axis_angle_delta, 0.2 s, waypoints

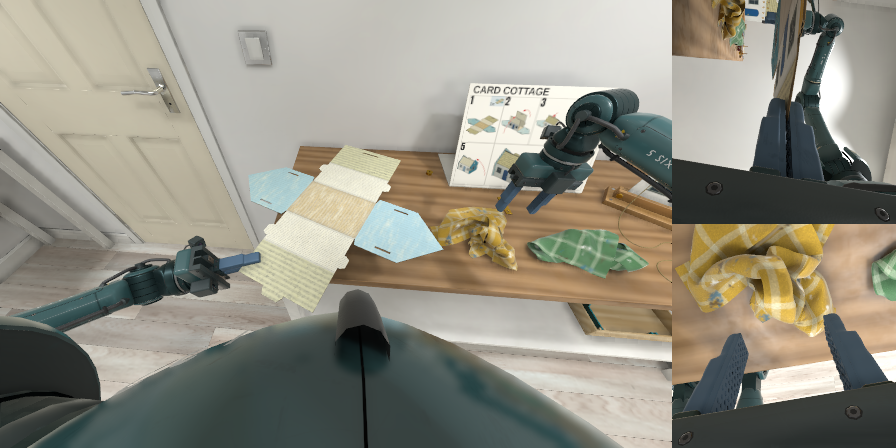R 510 -368 148, 0 3 -100, 0 -100 -3, 60. L 340 182 130, 27 -96 11, -15 7 99, 1. Base. Head 4 49. Camera 107 6 524, 65 5 -76, 8 -100 0

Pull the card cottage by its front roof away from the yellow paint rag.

right position: 0.1 0.1 -0.6; rotation: 0.38 -0.80 -0.47 0.1; gripper: 8.0
left position: 0.0 0.0 0.0; rotation: -0.71 -0.70 0.12 0.1; gripper: 0.0
base: 0.0 0.0 0.0
